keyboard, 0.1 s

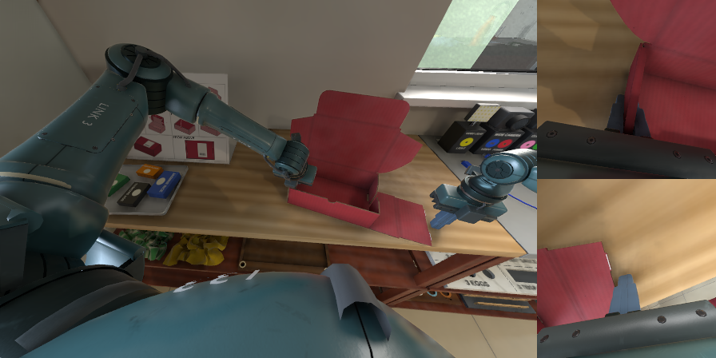R 461 434 254, 0 100 0, 94 0 -35, 0. L 92 423 410, 19 84 50, 93 0 -37, 9. Base. Head 21 46. Camera 446, 0 72 70, 100 0 0

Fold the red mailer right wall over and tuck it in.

L> x9
